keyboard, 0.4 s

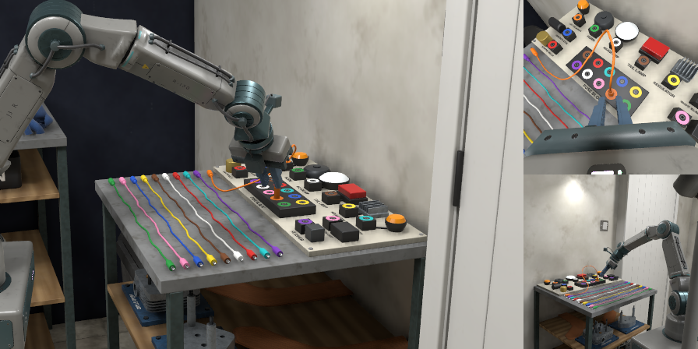R 29 527 1671, 24 81 53, 91 0 -41, 18. Base. Camera 606, 1 29 96, 100 -2 0

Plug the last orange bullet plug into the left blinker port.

> a42 r68 w9 k5 e9 j3
